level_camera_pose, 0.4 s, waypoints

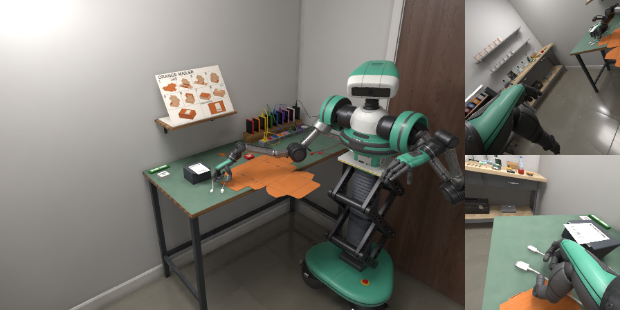R -92 888 1566, 0 91 -41, -100 0 1, 16, tips 17 25 106, 17 69 108, 6 43 74, -10 40 66, -21 39 60. L 594 634 1098, -27 96 -3, 95 27 13, 96, tips 15 12 123, 21 -106 124, 4 -106 125, -13 -107 122, -28 -104 102. Base. Camera 1763, -2 42 91, 100 4 0
R477722641500591459400500501016t500500500i500500500m500500500r500500500l500500500 L648659525473596497595527513096t500500500i500500500m500500500r500500500l500500500 B500500500

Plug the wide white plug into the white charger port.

R477723635500591459400500501015i500500499l501500500 L649659525
